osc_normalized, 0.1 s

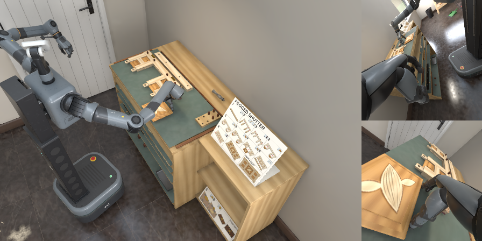R 626 -315 859, 0 0 -100, 35 94 0, 95, tips 16 -9 123, 29 101 125, 6 103 125, -13 40 67. L 368 452 1003, 0 0 -100, -17 99 0, 20, tips 17 -21 107, 26 -72 109, 6 -44 75, -13 -40 67. Base. Camera -309 -1322 2294, 47 45 -76, 69 -72 0

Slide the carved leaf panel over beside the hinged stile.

[-0.093, 0.031, -0.002, 0.000, 0.000, 0.000, -0.98, 0.000, 0.000, 0.000, 0.000, 0.000, 0.000, 0.000, 0.000, 0.000, 0.000, 0.000, 0.000, 0.000, 0.000, 0.000, 0.000, 0.000, 0.000, 0.58, 0.000, 0.000, 0.000, 0.000, 0.000, 0.000, 0.000, 0.000, 0.000, 0.000, 0.000, 0.000, 0.000, 0.000, 0.000]
